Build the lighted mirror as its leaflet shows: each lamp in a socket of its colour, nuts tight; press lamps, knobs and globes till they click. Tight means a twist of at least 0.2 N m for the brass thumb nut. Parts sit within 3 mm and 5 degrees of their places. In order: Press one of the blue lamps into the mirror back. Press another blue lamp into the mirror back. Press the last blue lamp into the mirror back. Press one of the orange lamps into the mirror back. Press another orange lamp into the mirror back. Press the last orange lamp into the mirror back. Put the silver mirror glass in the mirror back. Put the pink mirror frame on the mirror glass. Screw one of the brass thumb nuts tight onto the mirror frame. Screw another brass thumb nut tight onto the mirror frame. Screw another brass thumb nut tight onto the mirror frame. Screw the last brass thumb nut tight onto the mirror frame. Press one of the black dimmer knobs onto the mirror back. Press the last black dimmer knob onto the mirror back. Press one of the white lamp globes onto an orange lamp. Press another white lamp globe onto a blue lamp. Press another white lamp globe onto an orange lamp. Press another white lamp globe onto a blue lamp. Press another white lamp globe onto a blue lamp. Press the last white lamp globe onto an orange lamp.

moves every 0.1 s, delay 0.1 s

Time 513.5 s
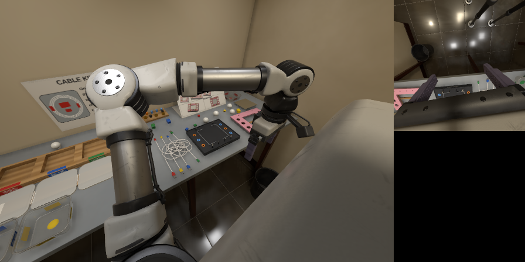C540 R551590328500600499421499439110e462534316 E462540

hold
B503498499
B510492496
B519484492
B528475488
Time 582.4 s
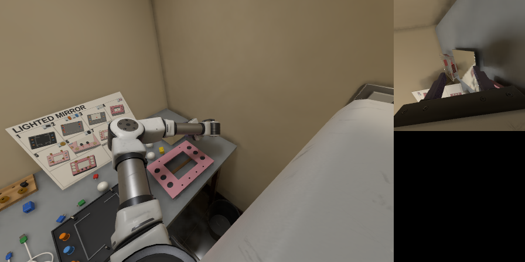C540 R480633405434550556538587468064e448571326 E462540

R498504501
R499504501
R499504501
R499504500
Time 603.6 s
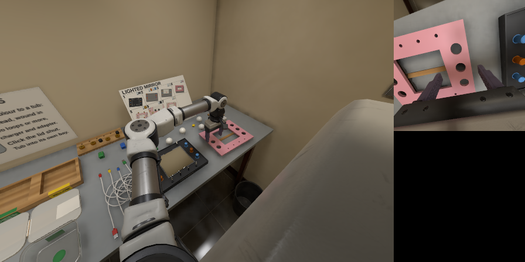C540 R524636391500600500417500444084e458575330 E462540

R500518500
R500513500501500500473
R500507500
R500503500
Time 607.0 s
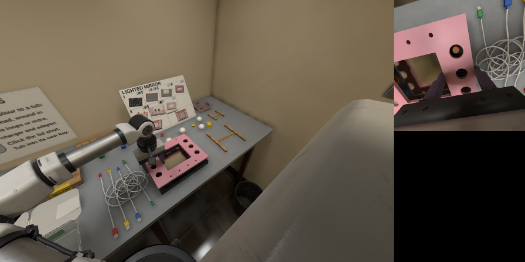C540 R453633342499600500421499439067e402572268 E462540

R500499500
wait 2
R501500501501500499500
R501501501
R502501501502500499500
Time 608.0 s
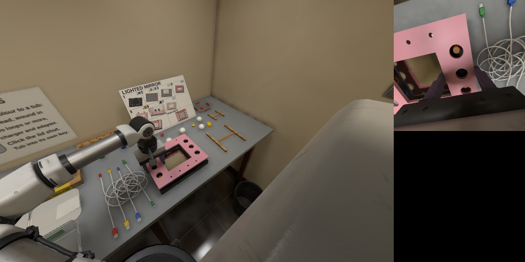C540 R454635342500600501421501439067e402573267 E462540

R500505500
R501505500
R500505500
R500505500
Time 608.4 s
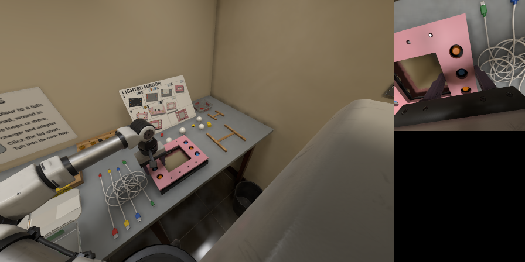C540 R454637342500600501421501439067e401574267 E462540

R500505500
R500505500
R501504500
R500504500
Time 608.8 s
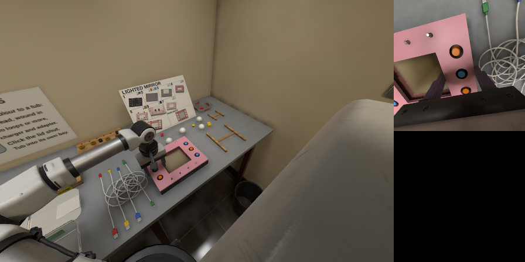C540 R454640342500600501421501439067e401575268 E462540

R500504500
R500503500
R500499500
hold
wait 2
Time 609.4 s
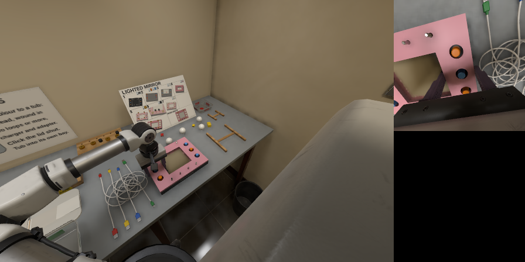C540 R454641342500600501421501439067e401576268 E462540

hold
hold
R500499500501500499514
R501500501500500500500
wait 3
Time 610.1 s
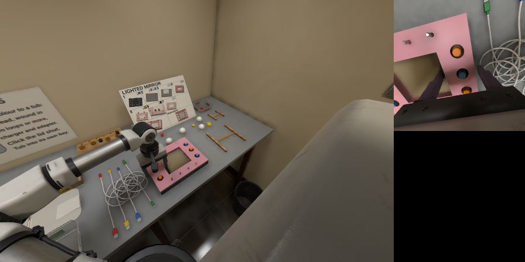C540 R454641342500600501421500438081e401575268 E462540

R500495500
R500486500
R500480500
R500478499
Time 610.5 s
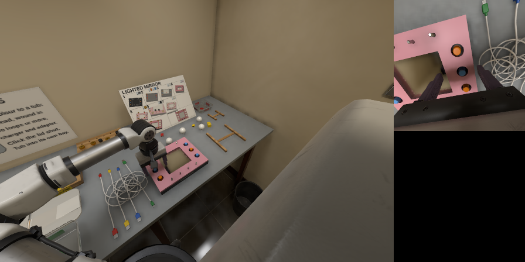C540 R454637342500600501421501439081e401574268 E462540

R500484500
R500493500
hold
hold
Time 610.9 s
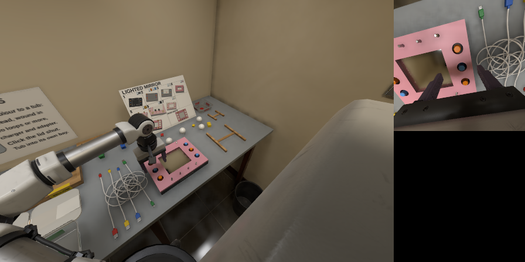C540 R454632342500600501421501439081e402571267 E462540

B501501500
B509505500
B523512500
B538519500
B546523500
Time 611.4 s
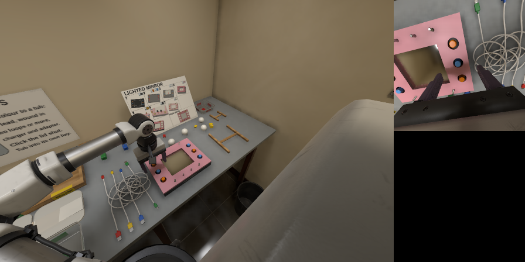C540 R454632342499600501421500439081e403571267 E462540

B547523500
R500499500 B539520500
B526513500
B511506500
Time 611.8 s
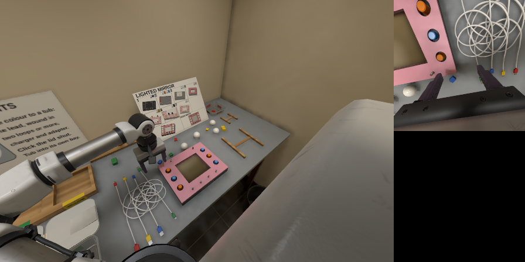C540 R454632342500600501421501439081e404571267 E462540

hold
hold
hold
hold
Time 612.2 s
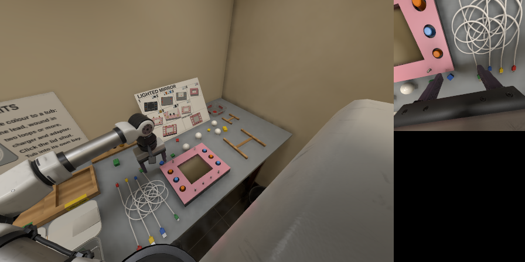C540 R454632342500600501421501439081e402571268 E462540

hold
R500500500500499500460
R497500503500496500460
R494500507500490500460
R488500513500480500500
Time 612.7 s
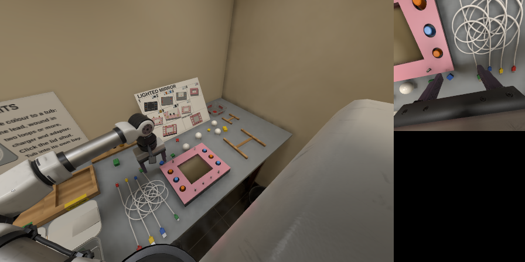C540 R453632343500600501423501437081e402571268 E462540

R482501518500471500465
R474501525500460500500
R470501531501451500500
R467501534501445500500
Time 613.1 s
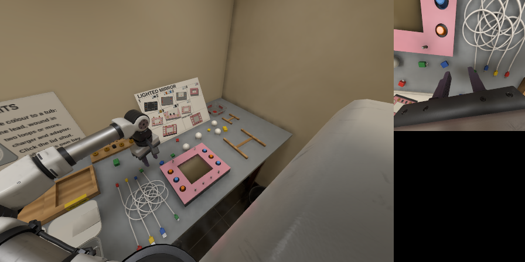C540 R446632350499600501453500412035e403570270 E462540

R465501535501444500500
R465502535500443500500
R465501536500443500500
R465501536501442500500
